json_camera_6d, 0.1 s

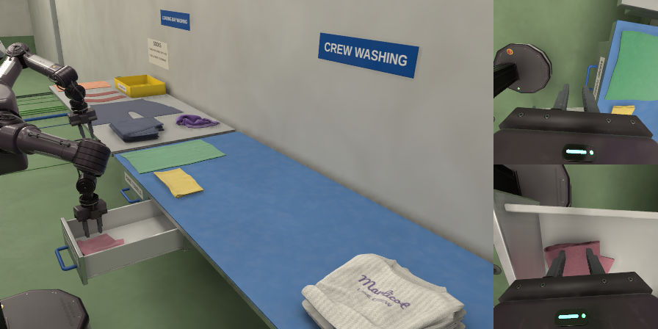R -594 261 1630, -2 92 39, 75 -24 61, 40. L -710 -124 1883, 10 88 46, 83 -32 45, 25. Base. Camera 1629, 2 -92 -39
{"right": {"position": [-0.594, 0.261, 1.630], "rotation": [-0.657, -0.304, 0.690, 0.753, -0.242, 0.612], "gripper": 0.040}, "left": {"position": [-0.710, -0.124, 1.883], "rotation": [-0.548, -0.338, 0.765, 0.831, -0.325, 0.452], "gripper": 0.025}, "base": [0.000, 0.000, 0.000]}

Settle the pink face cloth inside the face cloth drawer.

{"right": {"position": [-0.593, 0.265, 1.634], "rotation": [-0.657, -0.304, 0.689, 0.753, -0.242, 0.612], "gripper": 0.040}, "left": {"position": [-0.710, -0.124, 1.884], "rotation": [-0.548, -0.339, 0.765, 0.831, -0.325, 0.451], "gripper": 0.025}, "base": [0.000, 0.000, 0.000]}
